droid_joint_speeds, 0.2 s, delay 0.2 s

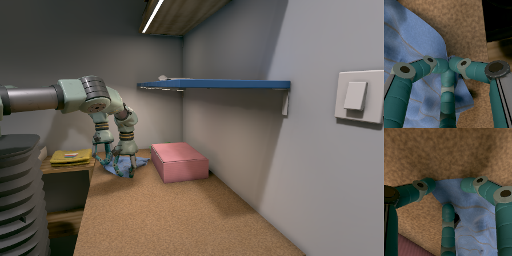R joints 97 -14 -123 58 -85 76 114, 525 122 15, -1 1 -100, -32 95 1, 36, tips 0 -26 146, 22 13 147, -23 14 146. L joints 95 56 -109 113 -109 75 -137, 448 241 36, 3 -22 -98, -99 -13 0, 0, tips 0 10 143, 5 -4 142, -5 -3 142. Torso joints 289. Base. Camera 355 -887 385, 42 89 -17, 90 -43 1

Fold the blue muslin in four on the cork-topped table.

[0.02, 0.02, 0.00, 0.05, 0.00, -0.01, 0.03, 0.97, 0.000, 0.027, -0.013, -0.033, -0.018, -0.017, 0.033, -0.019, -0.017, 0.00, 0.00, 0.00, 0.01, -0.01, 0.00, 0.01, 0.95, 0.000, 0.000, 0.000, 0.000, 0.000, 0.000, 0.000, 0.000, 0.000, 0.000, 0.000, 0.000, 0.00]
